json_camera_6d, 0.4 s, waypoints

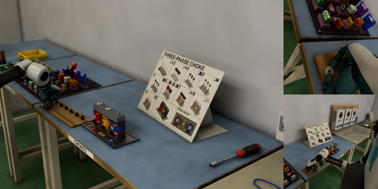R -427 57 1720, 1 94 35, 14 -35 93, 8, tips 17 31 106, 18 62 108, 6 45 63, -10 41 57, -21 41 52. Base. Camera 663, -1 -94 -35
{"arm": {"position": [-0.427, 0.057, 1.720], "rotation": [-0.990, -0.040, 0.135, 0.141, -0.348, 0.927], "gripper": 0.008, "thumb": [0.017, 0.031, 0.106], "index": [0.018, 0.062, 0.108], "middle": [0.006, 0.045, 0.063], "ring": [-0.010, 0.041, 0.057], "little": [-0.021, 0.041, 0.052]}, "base": [0.000, 0.000, 0.000]}

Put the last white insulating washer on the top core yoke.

{"arm": {"position": [-0.427, 0.032, 1.712], "rotation": [-0.990, -0.039, 0.136, 0.141, -0.349, 0.926], "gripper": 0.000, "thumb": [0.017, 0.033, 0.104], "index": [0.019, 0.056, 0.105], "middle": [0.006, 0.045, 0.062], "ring": [-0.010, 0.044, 0.056], "little": [-0.022, 0.042, 0.050]}, "base": [0.000, 0.000, 0.000]}
